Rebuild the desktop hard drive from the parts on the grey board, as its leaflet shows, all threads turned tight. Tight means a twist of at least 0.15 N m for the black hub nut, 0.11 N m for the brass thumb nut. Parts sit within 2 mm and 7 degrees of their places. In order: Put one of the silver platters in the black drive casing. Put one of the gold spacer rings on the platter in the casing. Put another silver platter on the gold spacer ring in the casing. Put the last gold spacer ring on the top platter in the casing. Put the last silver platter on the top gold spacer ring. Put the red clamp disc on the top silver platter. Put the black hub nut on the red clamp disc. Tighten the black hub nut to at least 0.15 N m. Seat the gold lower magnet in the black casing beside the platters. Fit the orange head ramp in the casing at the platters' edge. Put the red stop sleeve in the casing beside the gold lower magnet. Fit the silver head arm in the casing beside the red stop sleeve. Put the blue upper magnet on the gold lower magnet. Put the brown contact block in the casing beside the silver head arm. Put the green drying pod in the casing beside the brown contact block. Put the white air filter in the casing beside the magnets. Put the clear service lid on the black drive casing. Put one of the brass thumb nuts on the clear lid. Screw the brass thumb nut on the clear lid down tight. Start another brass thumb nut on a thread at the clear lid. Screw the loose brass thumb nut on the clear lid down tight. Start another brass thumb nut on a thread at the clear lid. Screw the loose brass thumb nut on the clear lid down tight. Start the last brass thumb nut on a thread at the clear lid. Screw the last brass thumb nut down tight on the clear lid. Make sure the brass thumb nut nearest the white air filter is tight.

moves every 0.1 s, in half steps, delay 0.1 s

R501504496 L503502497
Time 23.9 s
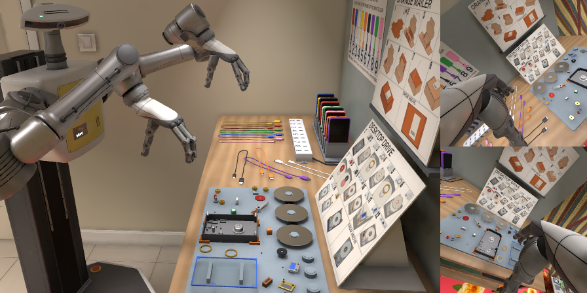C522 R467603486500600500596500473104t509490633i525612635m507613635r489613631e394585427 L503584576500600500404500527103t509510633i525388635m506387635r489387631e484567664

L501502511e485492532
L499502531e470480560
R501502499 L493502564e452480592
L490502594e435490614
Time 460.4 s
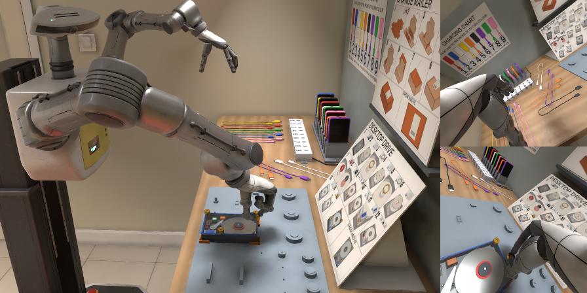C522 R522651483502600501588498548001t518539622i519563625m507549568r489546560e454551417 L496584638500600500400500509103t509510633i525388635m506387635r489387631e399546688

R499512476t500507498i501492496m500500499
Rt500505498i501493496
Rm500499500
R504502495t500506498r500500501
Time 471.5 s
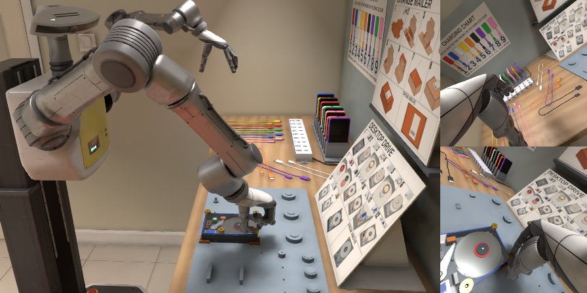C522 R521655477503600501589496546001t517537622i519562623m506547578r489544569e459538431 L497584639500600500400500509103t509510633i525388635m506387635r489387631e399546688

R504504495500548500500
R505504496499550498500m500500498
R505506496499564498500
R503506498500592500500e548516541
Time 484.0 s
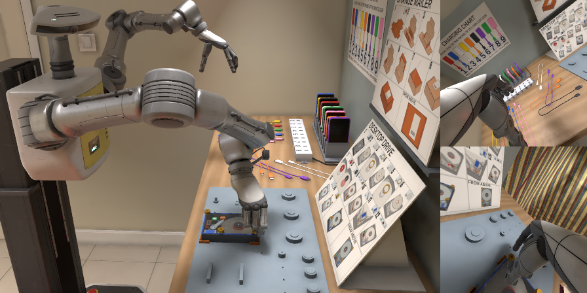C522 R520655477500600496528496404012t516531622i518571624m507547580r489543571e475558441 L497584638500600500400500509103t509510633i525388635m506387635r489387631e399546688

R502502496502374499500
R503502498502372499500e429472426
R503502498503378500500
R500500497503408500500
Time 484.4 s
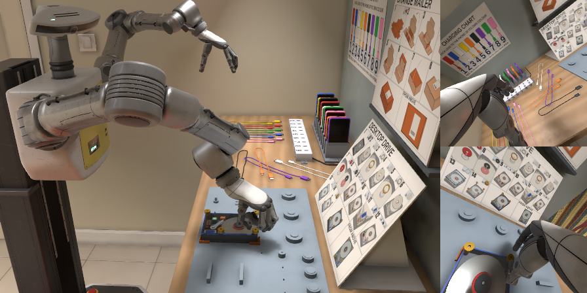C522 R521655477503600498596497471012t516531622i518571624m507547580r489543571e462552425 L497584638500600500400500509103t509510633i525388635m506387635r489387631e399546688

R500502497504440499500
R503504498504456499500
R503504498503460500500e497474512
R503504498503462500500
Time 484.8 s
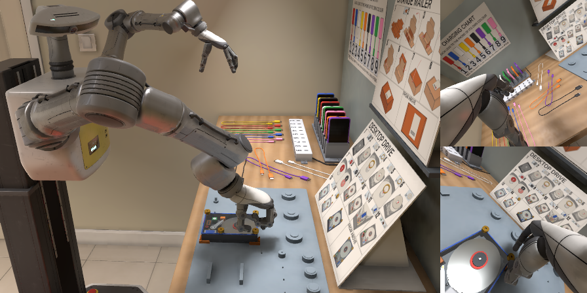C522 R521655477503600500598497522012t516531622i518571624m507547580r489543571e455549419 L497584638500600500400500509103t509510633i525388635m506387635r489387631e399546688

R501506502503464500500
R504504499502468499500
R506500495502480499500
hold
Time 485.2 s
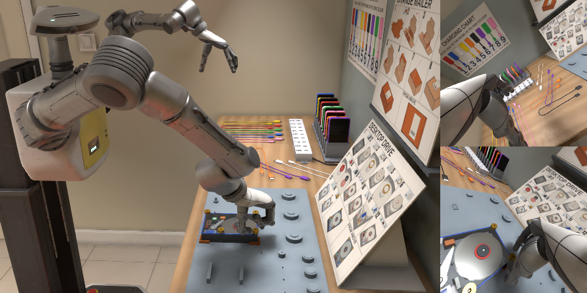C522 R521656478503600501590497544012t516531622i518571624m507547580r489543571e458540429 L497584638500600500400500509103t509510633i525388635m506387635r489387631e399547688

R504500495
hold
hold
hold
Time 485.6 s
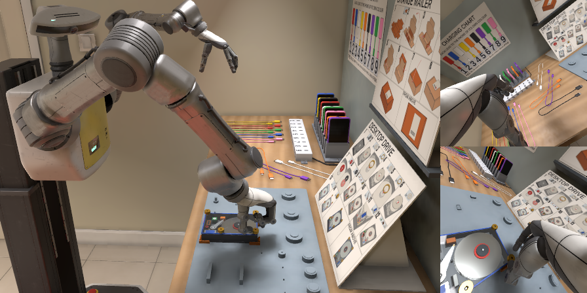C522 R521655478504600502587496549012t516531622i518571624m507547580r489543571e460536435 L497584638500600500400500509103t509510633i525388635m506387635r489387631e399547688

hold
R502504493
hold
hold
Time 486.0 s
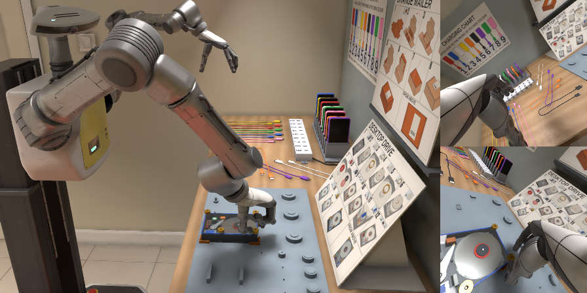C522 R521655477504600502587496549012t516531622i518571624m507547580r489543571e461536435 L497584639500600500400500509103t509510633i525388635m506387635r489387631e399547688

hold
hold
Rt500502500i500497500
R505502494t501504500i501495500
hold
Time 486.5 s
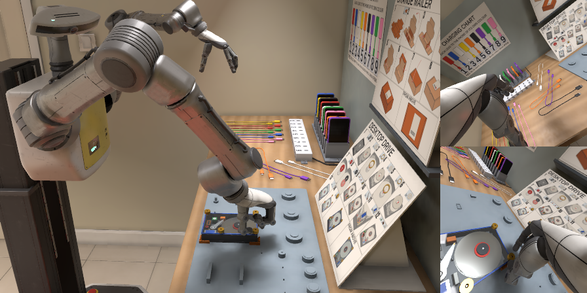C522 R521655477503600502587496549010t517531622i518570624m507547580r489543571e460536435 L497584638500600500400500509103t509510633i525388635m506387635r489387631e399547688

Rt501504500i501495500
Rt500504500i500495500
Rt501504500i500495500
Rt500504500i500495500
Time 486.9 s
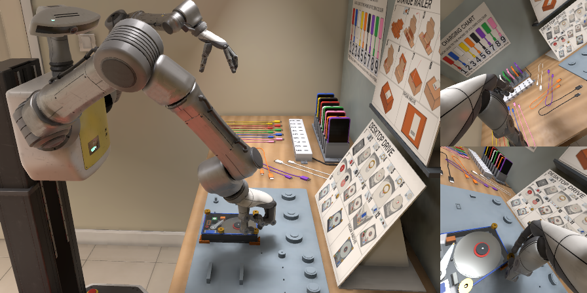C522 R521655477504600502587496549002t517536622i519563624m507547580r489543571e461536435 L497584638500600500400500509103t509510633i525388635m506387635r489387631e399547688

Rt500501501i500499500
Rt500503499i501497498m500500499r500500499
Rt500505498i501495497m500500497r500500497
R502506496500506503500t501506498i501494498e488518467
R500508497500520503500m500500497r500500497e466554415
R502506499501534502500m500500497r500501497e460578397
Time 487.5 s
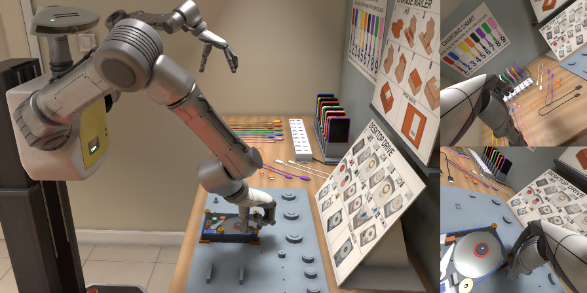C522 R521655477503600502588496547001t518538622i519562623m507547578r489543569e460537434 L497584639500600500400500509103t509510633i525388635m506387635r489387631e399546688

R504504492500542497500t500505499m500500497
R505504494499544498500i501493497
R505504496499544498500
R506504498500560500500
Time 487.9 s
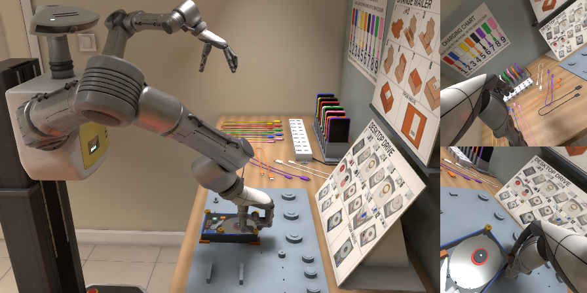C522 R521655477503600501597497523000t518538622i519563624m507547575r489544566e454549419 L496584638500600500400500509103t509510633i525388635m506387635r489387631e399546688

R503504498502590499500e546520538
R503504498500616500500
R503504500499626498500e583518590
R504504502497626500500
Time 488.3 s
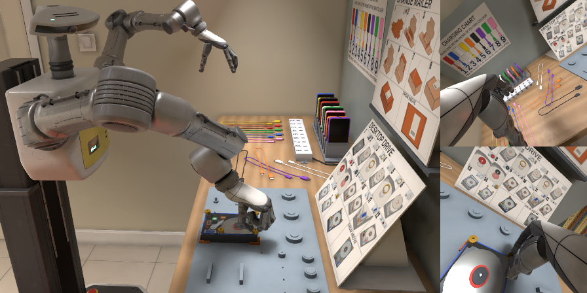C522 R520655476503600499594497465000t517537623i519561623m507547574r489544566e461554424 L496584638500600500400500509103t509510633i525388635m506387635r489387631e399546688

R504506502497626500500t501508497m500501499r500500499
R505506504498628501500t501509497i501495498m500501498r500501498e563538588
R505506504498628501500t501510497i501495498m500501498
R508504504497626500500t501511497i501494498m500501497r500501498
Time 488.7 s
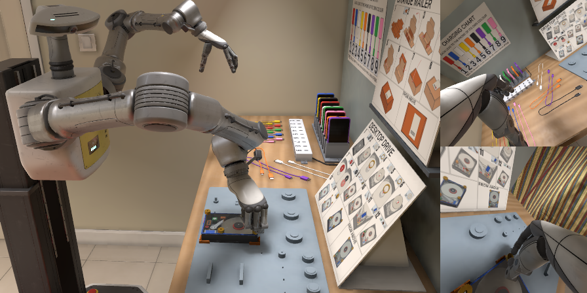C522 R520655476501600497531497405002t517536623i519560623m507547573r489545565e475560439 L496584639500600500400500509103t509510633i525388635m506387635r489387631e399547688

R507504502499626498500t501511496i501493497r500501498
R508506501500626500500t502512495m500500497r500501497e523542538
R507506500500628500500t502512496i502492496m500500498
R510506500500628500500e509544508
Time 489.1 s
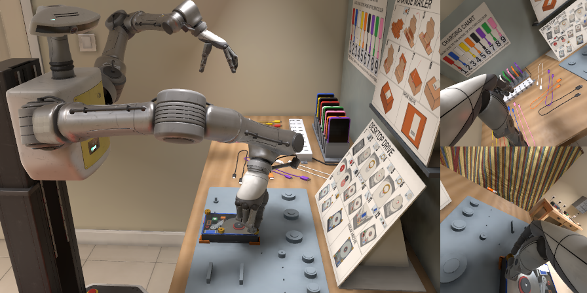C522 R520655477497600496446496416002t517536623i519560624m507548570r489546562e481571448 L496584639500600500400500509103t509510633i525388635m506387635r489387631e399546688

R509506498502628499500
R509506496502628499500
R508506494502628499500
R507506492502628499500
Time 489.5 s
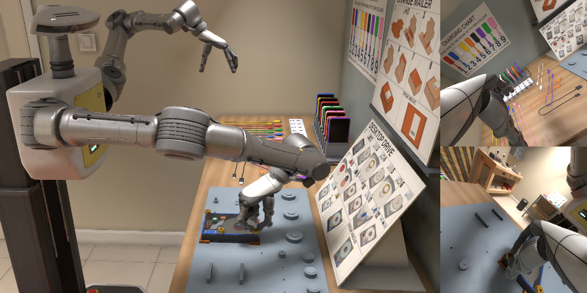C522 R520655478496600499401496490001t518538623i520562624m507548569r489546561e481580445 L497584639500600500400500509103t509510633i525388635m506387635r489387631e399546688

R505506494502628499500i501489495m500500499r499500499
R504506492502628499500
R504506492502628499500
R504506492502626499500
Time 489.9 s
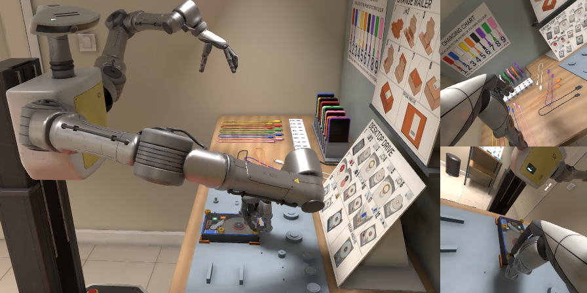C522 R521655478497600501430497571001t518538623i519562624m507548568r489546560e471584427 L497584638500600500400500509103t509510633i525388635m506387635r489387631e399546688

R502506493503628498500
R502506493503628498500
R501506492504628499500
R501506494504604499500
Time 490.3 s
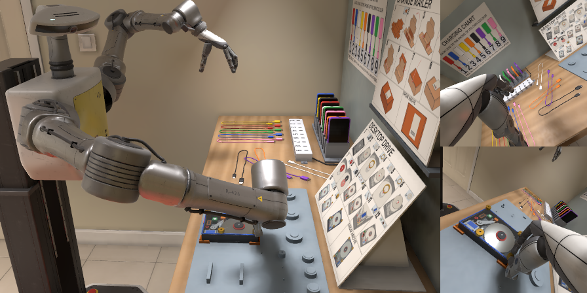C522 R521655477500600502512498599001t518538623i519562624m507548568r488546560e453580409 L496584638500600500400500509103t509510633i525388635m506387635r489387631e399546688

R502504496504558499500t501510496
R502504496503520498500
hold
hold
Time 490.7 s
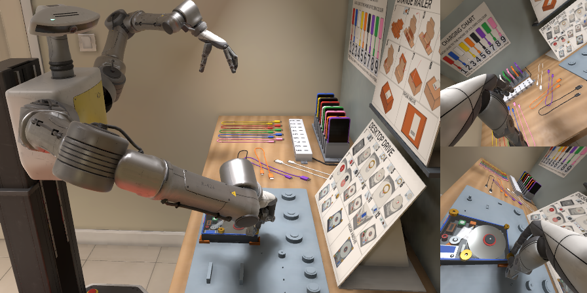C522 R521655477502600503557496582001t518538623i519562624m507548568r488546560e447572405 L497584639500600500400500509103t509510633i525388635m506387635r489387631e399546688

hold
R503504498t500505498i501494497
R503502498501492502500t500501500i500499500
R503502498498454501500t500499500i500501500e517520510
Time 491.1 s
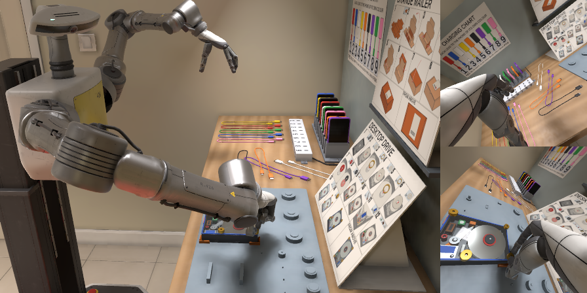C522 R521655477502600503556496583001t518539623i519562624m507548568r488546560e446572405 L497584638500600500400500509103t509510633i525388635m506387635r489387631e399546688

R504500499500410500500
R504500502501386502500t500497500i500501500
R505500504503382500500
R505500504501382502500t499495500i499504500
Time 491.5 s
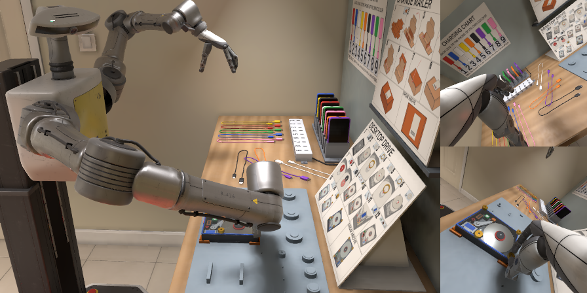C522 R521655477500600503509497600003t517538623i518565624m507548568r488546560e453581409 L496584638500600500400500509103t509510633i525388635m506387635r489387631e399547688

R502500503500380500500t499494500i499507499m500499505r500498505
R502500503500380500500m500498508r501499506e584500599
R504500505500380500500i500503500m499499509r501499506
R504498505498382501500m499500507r500499506
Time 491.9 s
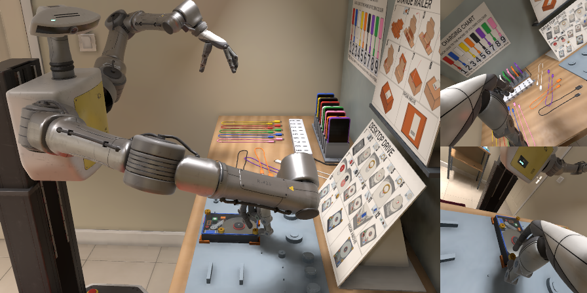C522 R521655477498600503425496566011t516531623i518571624m507546574r489545565e469585425 L497584638500600500400500509103t509510633i525388635m506387635r489387631e399547688

R502498503498382501500i500499500r500499505
R504498502498382501500r500499504
R502500503497380500500m500500502e531450572
R501500502497382500500e521428562
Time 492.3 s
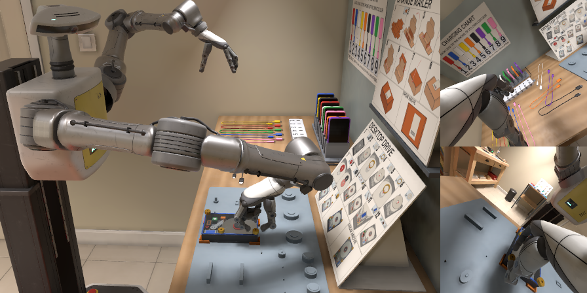C522 R520655477496600501401496489012t516531623i518571624m506547579r489544571e479583442 L497584638500600500400500509103t509510633i525388635m506387635r489387631e399546688

R501498502498382501500
R503498500498380501500
R502500499500380500500
R502500499500382500500
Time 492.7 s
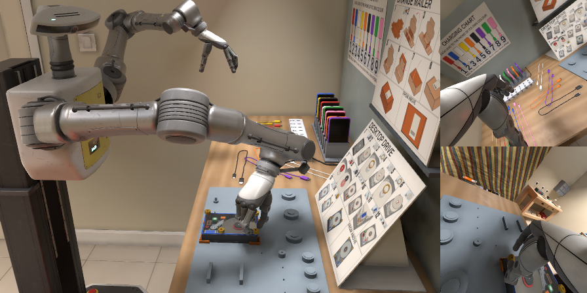C522 R520655477497600497441496419012t516531623i518571624m506546580r489544571e481570449 L497584639500600500400500509103t509510633i525388635m506387635r489387631e399546688

R502500499500382500500e481438492
R501500502500382500500
R503498500502382499500e467456460
R503500500502382499500
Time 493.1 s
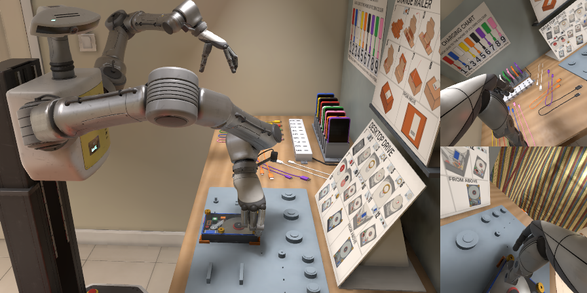C522 R520655476500600495521496402012t516531623i518571624m506546580r489544571e477559445 L497584639500600500400500509103t509510633i525388635m506387635r489387631e399547688

R504500499502382499500
R504500499503382500500
R503500500503382500500e436474428
R503500500503382500500
